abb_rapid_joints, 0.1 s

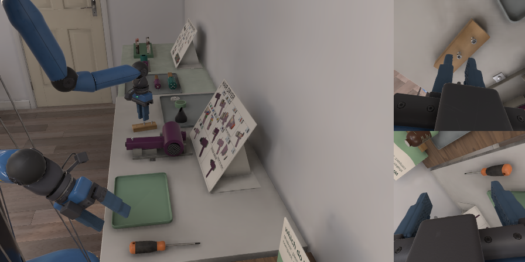R joints 29 -9 119 27 -75 71, 486 -328 214, 68 13 -72, -73 21 -65, 94. L joints 40 11 80 0 -91 11, 409 488 64, 1 0 -100, 77 -64 1, 22. Torso joints 843. Base. Camera 711 -944 802, -3 87 -49, 100 4 1
T_ROB_R: MoveAbsJ [29.0,-9.2,118.9,27.3,-75.0,71.2], vmax, fine, tool0;
T_ROB_R: g_MoveTo 94.0;
T_ROB_L: MoveAbsJ [39.8,11.4,79.6,0.3,-90.8,10.7], vmax, fine, tool0;
T_ROB_L: g_MoveTo 21.8;
Set_torso [843.0];
Set_base [0.0,0.0,0.0];

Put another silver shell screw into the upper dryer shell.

T_ROB_R: MoveAbsJ [29.0,-9.2,118.9,27.3,-75.0,71.3], vmax, fine, tool0;
T_ROB_L: MoveAbsJ [39.8,11.4,79.6,0.4,-90.9,11.2], vmax, fine, tool0;
Set_base [0.2,-0.1,0.0];
